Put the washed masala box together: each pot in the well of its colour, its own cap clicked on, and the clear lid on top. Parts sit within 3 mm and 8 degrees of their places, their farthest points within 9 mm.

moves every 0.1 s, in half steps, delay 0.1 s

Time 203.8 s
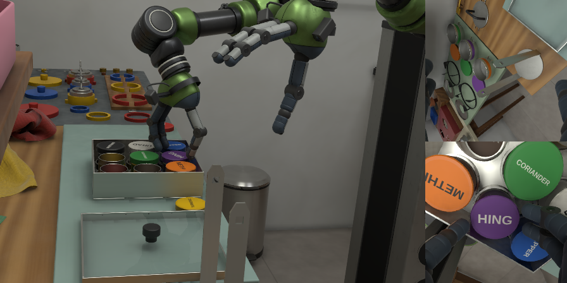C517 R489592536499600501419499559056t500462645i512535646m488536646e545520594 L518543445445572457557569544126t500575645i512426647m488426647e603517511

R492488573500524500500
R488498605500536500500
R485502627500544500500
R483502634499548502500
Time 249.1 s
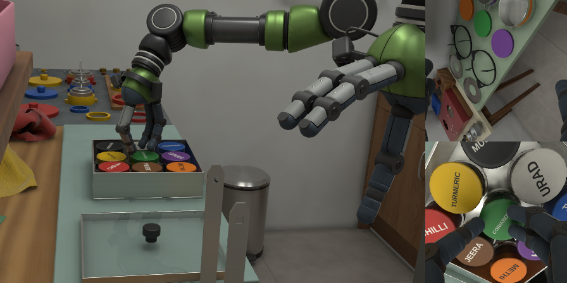C517 R473593533500600500559500581024t500479645i512520647m488520646e567521530 L531543372445572457557570544126t500575645i512426647m488426647e616517438

R506530501
R506534501
R506540501
R508540502m500500501
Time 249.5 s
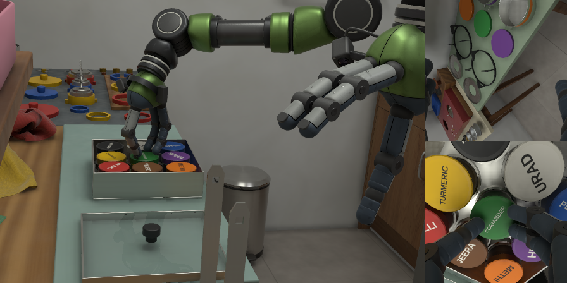C517 R474595533499600500559500581024t500479645i512520646m488520646e567521530 L530543372445572457557570544126t500575645i512426647m488426647e616517438

R506536501t500501500i500499500
R504522502t500505499i500497500m500497500
R502506501t500510497i500493499m500494499
R502492501t500514496i500490498m500490498
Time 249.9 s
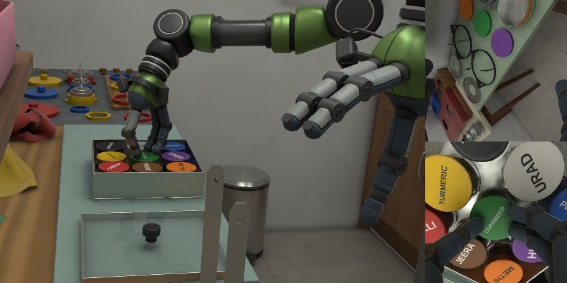C517 R474595533499600500559501581024t500479644i512520645m488520645e567521530 L531543372445572457557570544126t500575645i512426647m488426647e616517438

R497480494
R476476461t500492503i500505502m500505502
R455480428
R439494400
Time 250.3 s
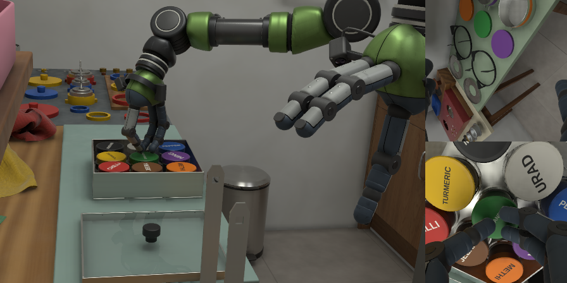C517 R473593532500600500559500581007t500489642i512513644m488513644e567521530 L530543372445572457557569544126t500575645i512426647m488426647e616517438

R434504395
R452512421i500501500
R474518456
R493524484
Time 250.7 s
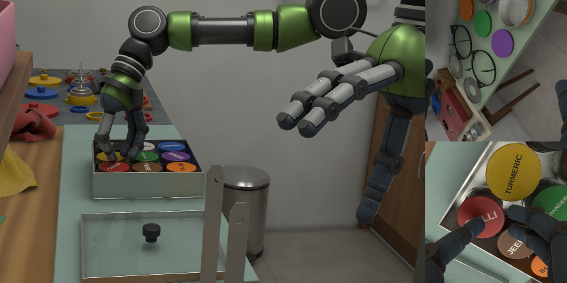C517 R462594515500600501559499581024t500479645i512520647m488520646e557520529 L530543372445572457557569544126t500575645i512426647m488426647e616517438

R504526497
R508534502
R508538502t500498501
R508540502i500500501m500500501
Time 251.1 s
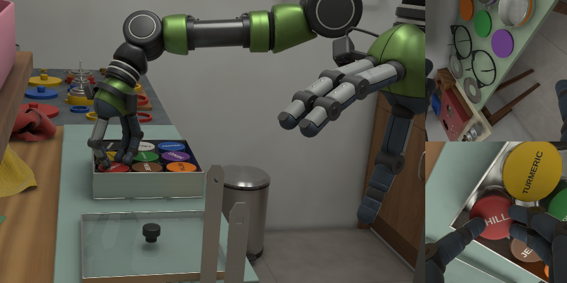C517 R461595514499600500559500581024t500480645i512521646m488521646e555520529 L531543372445572457557570544126t500575645i512426647m488426647e616517438

R506536501t500503500i500498500m500498500
R505522503t500507498i500494499m500494499
R504506502t500512496i500490498m500491498
R504492502t500513496i500489498m500489498
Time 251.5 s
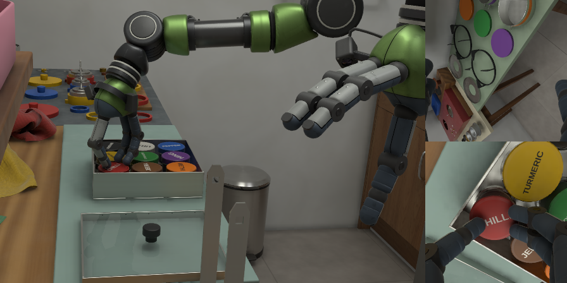C517 R461595514499600500559500581024t500480644i512521646m488521645e555520529 L531543372445572457557570544126t500575645i512426647m488426647e616517438

R500478500
R500476500t500489504i500506503m500506503
R503480499i500509503
hold
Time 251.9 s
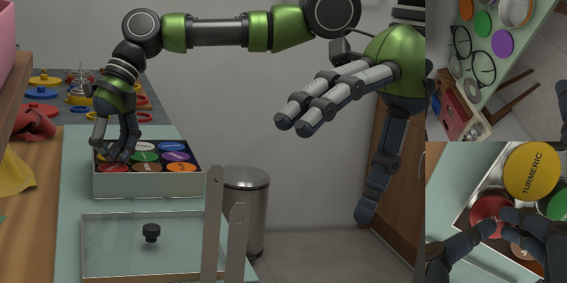C517 R461593514500600500559500581012t500486643i512516646m488515645e557520529 L530543372446572457557569544126t500575645i512426647m488426647e616517438

hold
Ri500501500m500501500
hold
R500494500t500491500i500508500m500508500
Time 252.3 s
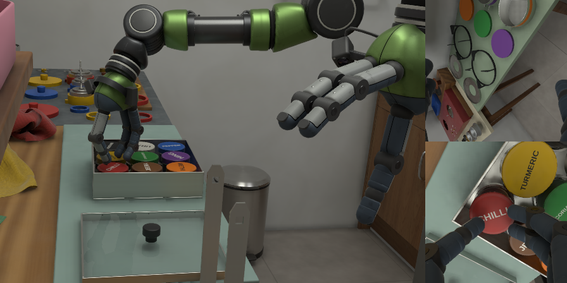C517 R462592514500600500559500581024t500479645i512520647m488520647e557520529 L530543372445572457557569544126t500575645i512426647m488426647e616517438

R502482501m500509500
R509478489i500507500
R518484467500498500500
R529494436
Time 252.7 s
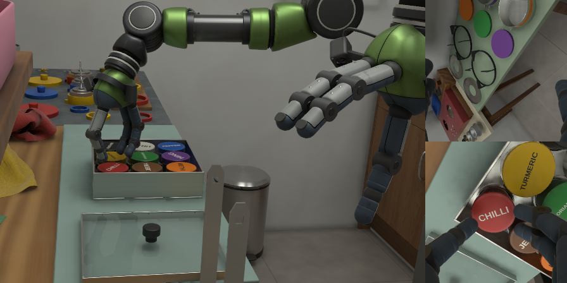C517 R462590514500600500559500581041t500470645i512528647m488528647e558520529 L530543372445572457557569544126t500575645i512426647m488426647e616517438

R541502404498496499500
R550504384498496499500
R554504372
R558506370500496500500
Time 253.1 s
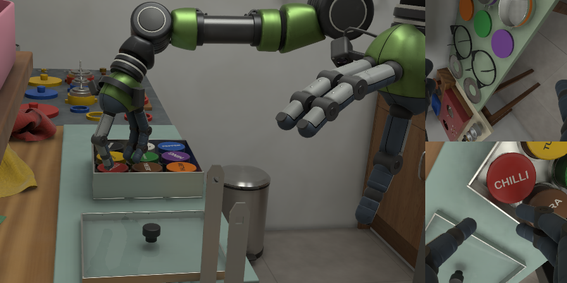C517 R467590501500600500557500582042t500470645i512529647m488529647e561521528 L530543372445572457557569544126t500575645i512426647m488426647e616517438

R558506370497494501500
R558506370497494501500
R557506372
R552504380498496499500
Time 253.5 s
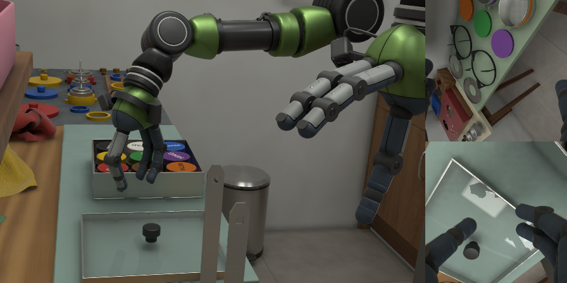C517 R476591477500600500555500584042t500470645i512529647m488529647e564521526 L530543372445572457557569544126t500575645i512426647m488426647e616517438

R543502401
R531502431
R519502460
hold
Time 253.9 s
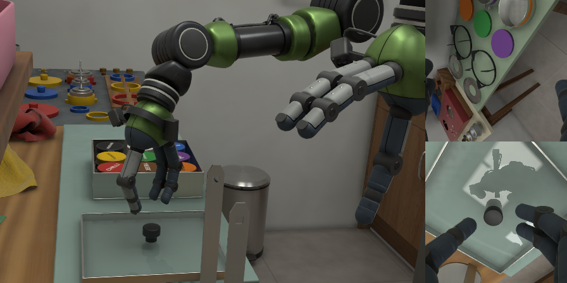C517 R483592461500600500554500584042t500470645i512529647m488529647e563521524 L530543372445572457557569544126t500575645i512426647m488426647e616517438

hold
hold
hold
R503516504502498501500
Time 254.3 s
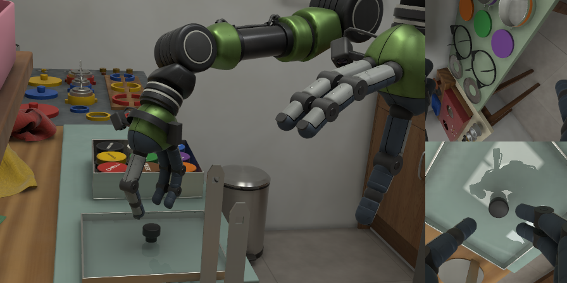C517 R483592460501600500554500584042t500470645i512529647m488529647e562521524 L530543372445572457557569544126t500575645i512426647m488426647e616517438

R503532504
R503550504
R502556501
R502552501
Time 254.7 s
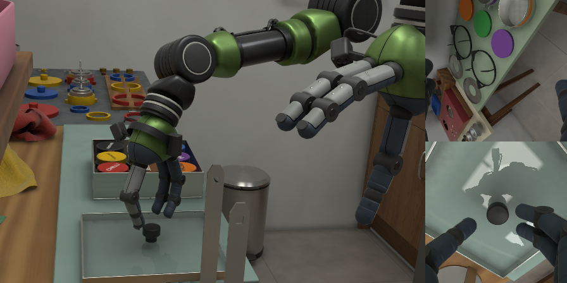C517 R483599460500600500553499585042t500470645i512529647m488529647e561521523 L530543372445572457557569544126t500575645i512426647m488426647e616517438

R502540501
R504524502
hold
hold
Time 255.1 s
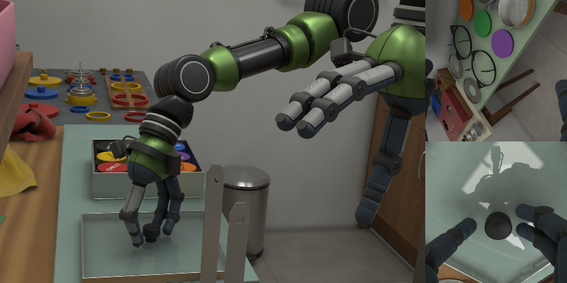C517 R484604460500600500553499585042t500470645i512529647m488529647e560520522 L530543372445572457557569544126t500575645i512426647m488426647e616517438

R502500501
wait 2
Rt500505500i500495500m500495500
hold
Ri500495500m500495500
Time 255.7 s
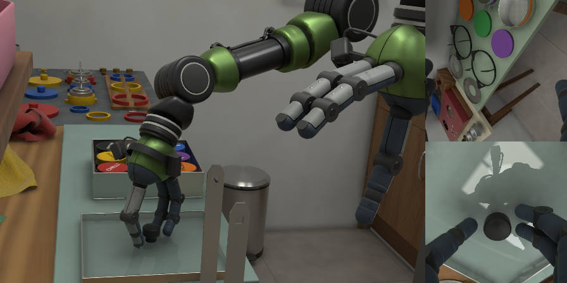C517 R484604460500600500553499585038t500472645i512527647m488527647e560520522 L530543372445572457557569544126t500575645i512426647m488426647e616517438

Rt500505500i500495500m500495500
Ri500495500m500495500
Rt500504500i500495500m500495500
Rt500504500i500495500m500495500
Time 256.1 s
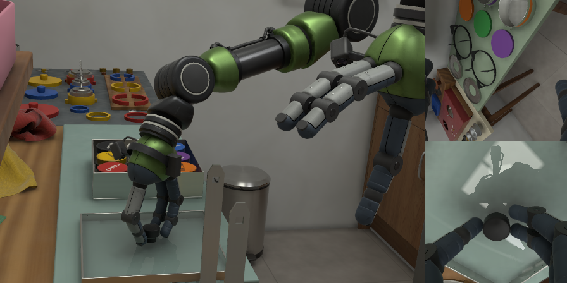C517 R484604460500600500553499585025t500478645i512520647m488521647e560520522 L530543372445572457557569544126t500575645i512426647m488426647e616517438

Rt500504500i500495500m500495500
Rt500499500i500495500m500495500
Rt500503499i500497499m500497499
Rt500512496i500492497m500492497
Rt500521492i500487495m500487495
R502486501t500522491i500486494m500485494
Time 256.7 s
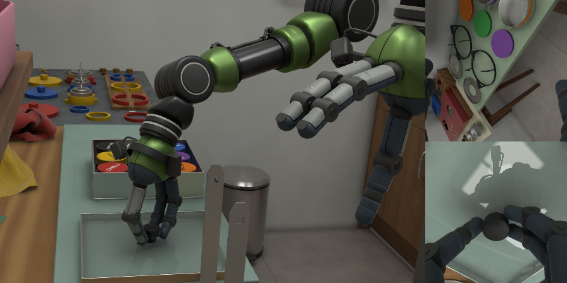C517 R484604460500600500553500585019t500480645i512516646m488517646e560520522 L530543372445572457557569544126t500575645i512426647m488426647e616517438

R501462503t500521491i500484494m500484494
R498434520
R496414545
R491416579
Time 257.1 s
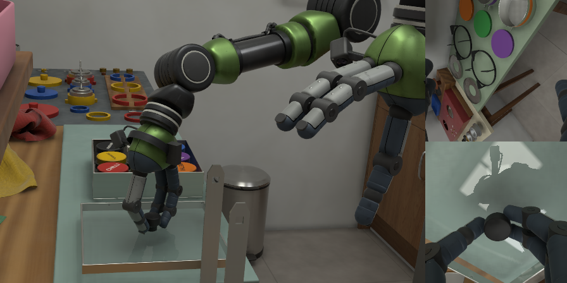C517 R483598462500600500553500585018t500482645i512516646m488517646e561521523 L530543372445572457557569544126t500575645i512426647m488426647e616517438

R485438610499502502500
R480462631
R480480640
R480488644
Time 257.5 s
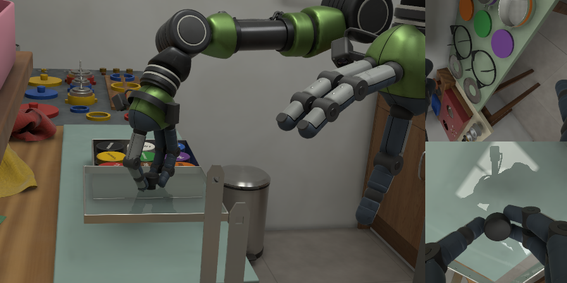C517 R481588479500600500554501584018t500482645i512516646m488517646e568521528 L530543372445572457557569544126t500575645i512426647m488426647e616517438

R480490644
R480492644
R480490644
R480492644
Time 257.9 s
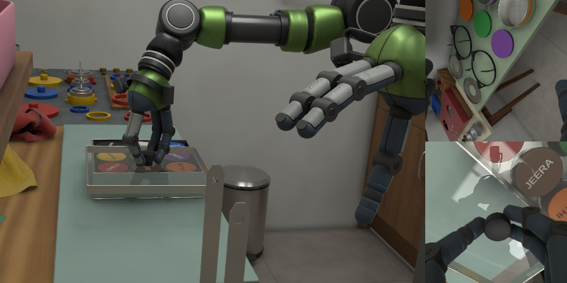C517 R477587505500600499554501584018t500482645i512516646m488517646e572521529 L530543372445572457557569544126t500575645i512426647m488426647e616517438

R480492644
R481492629
R484492608
R491494575
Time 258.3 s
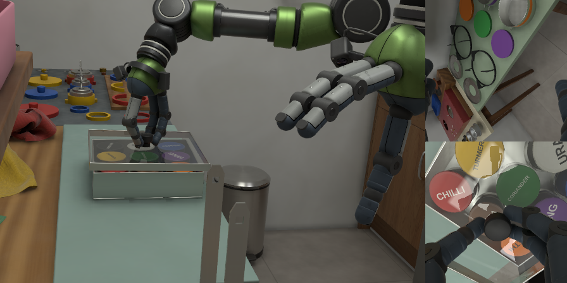C517 R474586527499600499554501584018t500482645i512516646m488517646e569521529 L530543372445572457557569544126t500575645i512426647m488426647e616517438

R495494543
R499496518
hold
hold
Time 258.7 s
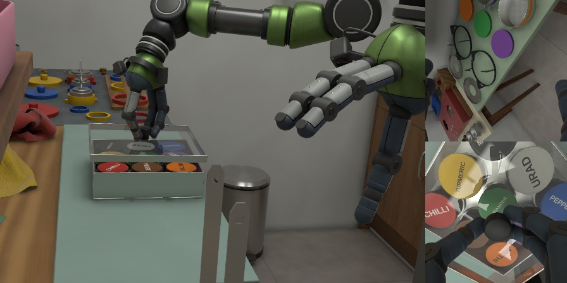C517 R473586532500600499554501584018t500482645i512516646m488517646e567521530 L530543372445572457557569544126t500575645i512426647m488426647e616517438

hold
R503498499500502500500
R502500501
R504512500503502499500
R504526500
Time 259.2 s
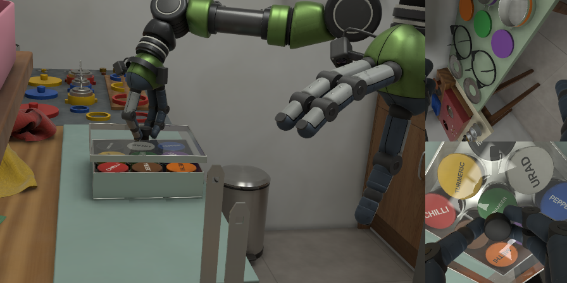C517 R473586532500600500554500584018t500482645i512516646m488517646e567521530 L530543372445572457557569544126t500575645i512426647m488426647e616517438

R505530498
R503526499
R503522499
R502520501500500500500
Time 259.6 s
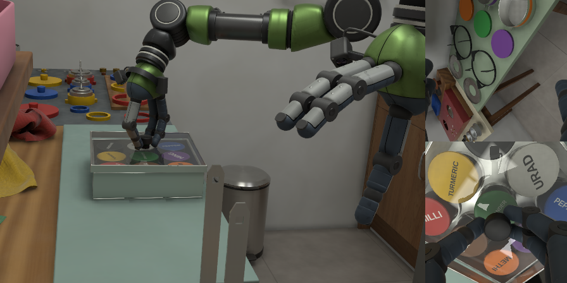C517 R473591532500600501555499584018t500482645i512516646m488517646e567521530 L530543372445572457557569544126t500575645i512426647m488426647e616517438

R503520499
R503520499
R503516499
hold
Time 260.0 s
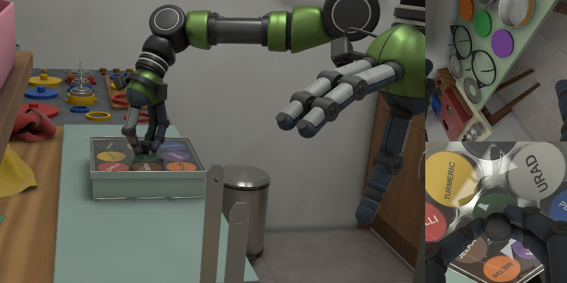C517 R473593532500600501555499584017t500482645i512516646m488517646e566521530 L530543372445572457557569544126t500575645i512426647m488426647e616517438

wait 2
Rt500515494i500488495m500488495
R502508501t500505499i500496499m500496499
R502506501t500499500i500501500m500501500
R504498502t500497500i500502500m500502500
R504476500t500496500i500503500m500503500
R504444502t500496500i500504500m500504500
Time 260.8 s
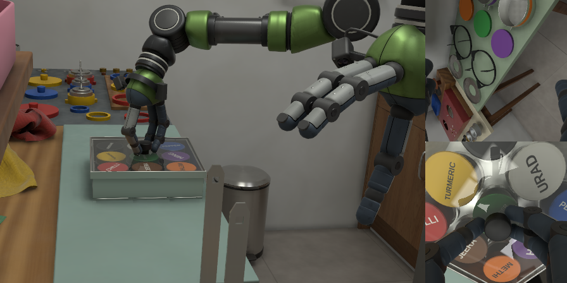C517 R473593532500600501555499584022t500479645i512518646m488519646e566521530 L530543372445572457557569544126t500575645i512426647m488426647e616517438

R501406510498500499500t500490500i500511500m500510500
R502384522t500493500i500509500
R503390536
R504414543t500499500
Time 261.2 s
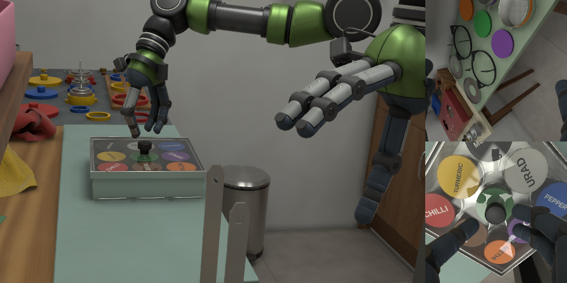C517 R473579534500600500555500584039t500471645i512528646m488528646e567521530 L530543372445572457557569544126t500575645i512426647m488426647e616517438

R503448536500500500500
hold
R502490508
hold
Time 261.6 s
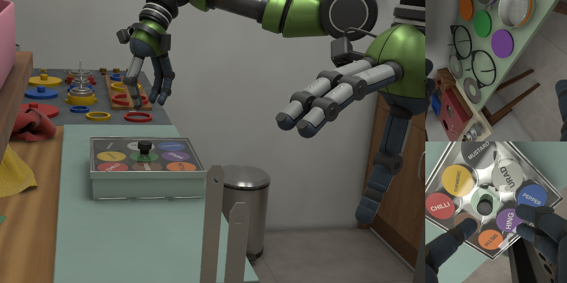C517 R474570539500600500555500584041t500471645i512529646m488529646e566521530 L530543372445572457557569544126t500575645i512426647m488426647e616517438

hold
hold
hold
hold
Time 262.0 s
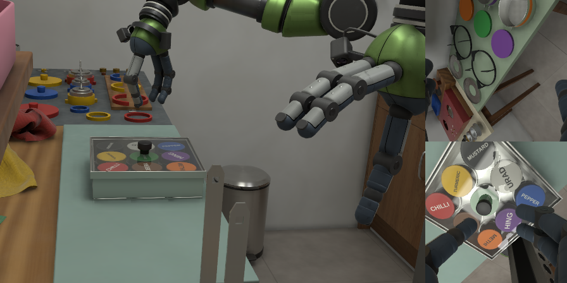C517 R474570539500600500555500584041t500471645i512529646m488529646e566521530 L530543372445572457557569544126t500575645i512426647m488426647e616517438

hold
R503498499
hold
hold
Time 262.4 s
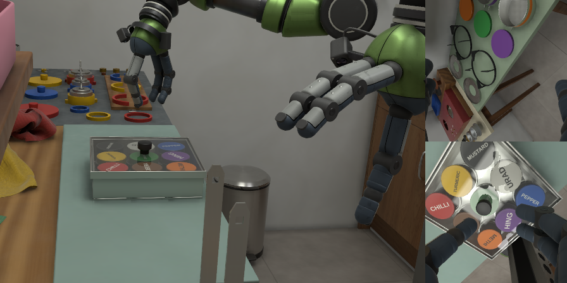C517 R474570539500600500555500584041t500471645i512529646m488529646e566521530 L530543372445572457557569544126t500575645i512426647m488426647e616517438

done
